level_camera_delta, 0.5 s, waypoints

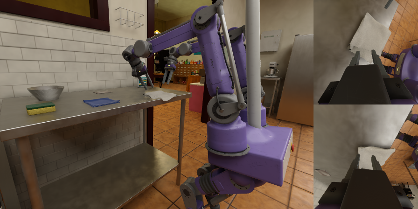R 70 116 1121, -28 92 -27, 70 0 -71, 35. L -49 127 959, 42 82 39, 91 -35 -23, 36. Camera 1102, 0 25 97, 100 -2 0

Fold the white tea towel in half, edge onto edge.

R522491508495500505499 L534500462495446462503
